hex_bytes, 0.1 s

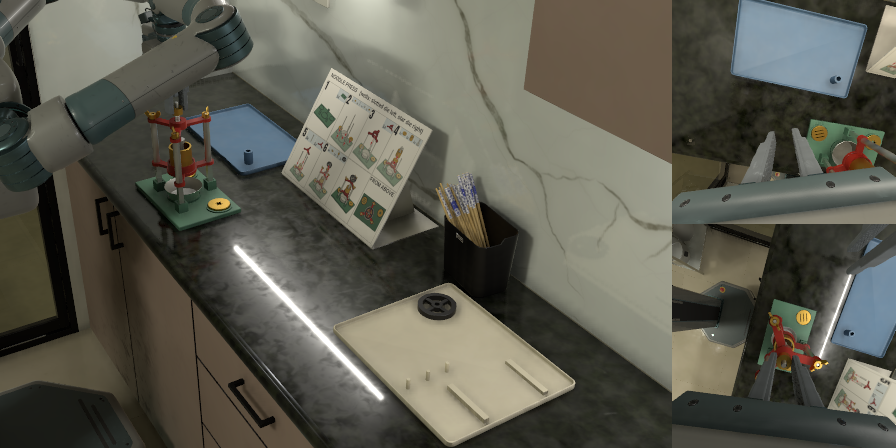R -360 887 1973, -1 100 0, 76 0 65, 27. L -414 944 2204, 0 100 0, 79 -1 -61, 31. Base. Camera 1140, 1 52 85, 100 -1 0

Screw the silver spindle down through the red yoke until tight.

8018028057FC803AECFFF800800800800800800C28800800800
